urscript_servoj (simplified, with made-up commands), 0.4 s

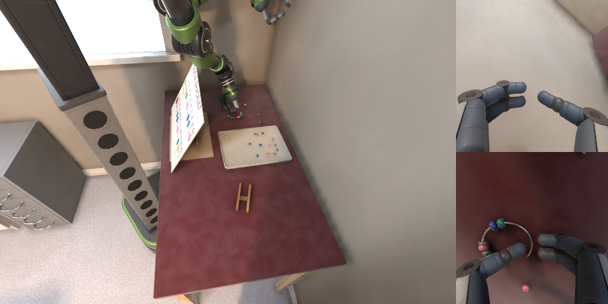R joints -31 23 34 -35 -81 -48, 468 -64 6, 0 0 -100, -3 100 0, 16, tips 0 -17 129, 12 16 130, -12 16 130. L joints -20 34 76 48 -100 -38, 614 -194 477, 10 -99 -12, -44 7 -90, 16, tips 0 17 129, 12 -16 130, -12 -16 130. Torso joints 819. Base. Camera -137 -724 732, 43 47 -77, 76 -65 2
right: servoj([-0.5359, 0.3933, 0.5999, -0.6073, -1.4100, -0.8307])
right: rq_move(222)
right: set_thumb([0.000, -0.017, 0.129])
right: set_index([0.012, 0.016, 0.130])
right: set_middle([-0.012, 0.016, 0.130])
left: servoj([-0.3550, 0.5857, 1.3294, 0.8458, -1.7401, -0.6551])
left: rq_move(223)
left: set_thumb([0.000, 0.017, 0.129])
left: set_index([0.012, -0.016, 0.130])
left: set_middle([-0.012, -0.016, 0.130])
set_torso([0.819])
set_base([0.000, 0.000, 0.0000])

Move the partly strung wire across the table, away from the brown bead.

right: servoj([-0.5345, 0.4344, 0.5002, -0.6124, -1.3631, -0.7959])
right: set_index([0.012, 0.017, 0.130])
set_base([0.000, 0.000, 0.0003])
